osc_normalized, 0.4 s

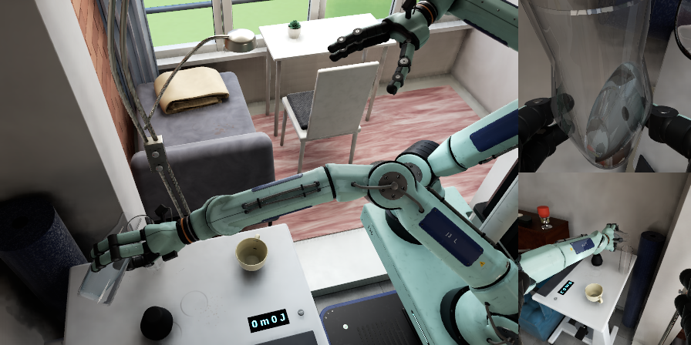R 262 -301 472, 85 36 -38, 39 -92 -1, 152, tips 0 -92 177, 15 90 178, -15 90 178. L 903 -97 193, 95 1 -32, -31 -25 -92, 65, tips 0 45 176, 15 -42 178, -15 -44 178. Camera 687 423 1000, -16 -65 -74, -97 24 0

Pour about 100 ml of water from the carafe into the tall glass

[0.000, 0.000, 0.000, 0.000, 0.000, 0.000, -1.00, 0.000, 0.000, 0.000, 0.000, 0.000, 0.000, 0.000, 0.000, 0.000, 0.018, 0.027, 0.000, 0.195, -0.121, -0.006, 0.34, 0.000, 0.000, 0.000, 0.000, 0.000, 0.000, 0.000, 0.000, 0.000]
